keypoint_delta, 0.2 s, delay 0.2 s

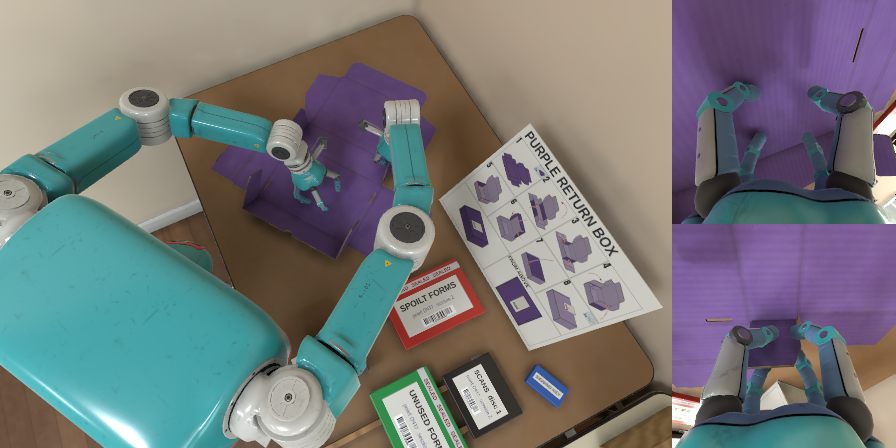R 139 952 502, 4 100 6, 96 -5 27, 22, tips 0 -17 123, 18 0 123, 0 18 123, -18 0 123. L -40 991 425, 36 91 -20, 92 -30 27, 69, tips 0 42 123, 42 0 123, 0 -41 123, -41 0 123. Base. Camera 1018, -1 94 33, 100 1 0

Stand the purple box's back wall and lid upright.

R501501501514499504484500495t500508500i492500500m500491500r509500500 L497515500524491503476506489t500500500i506500502m500474499r500500500 B500500500
